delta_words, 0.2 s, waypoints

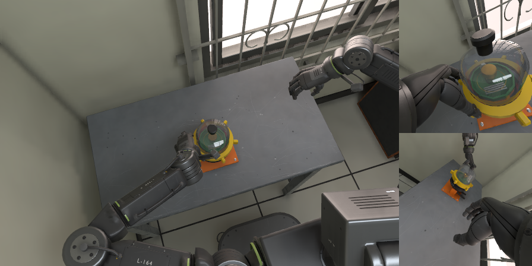R 278 848 456, 0 100 0, -99 0 -12, 44, tips 12 11 105, 18 68 106, 3 68 105, -10 68 102, -23 70 92. L -62 923 313, 27 95 12, 45 -1 -89, 77, tips 13 3 105, 17 -86 105, 3 -88 106, -11 -80 102, -23 -79 90. Base. Camera 1044, -5 93 37, 100 6 0

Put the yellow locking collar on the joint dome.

R open 1t500500500i500501500m500500500r500500500l500499500 L down 17 tipaway 0 close 15t500469500i505512503m496519501r500500500l500498499 B500500500
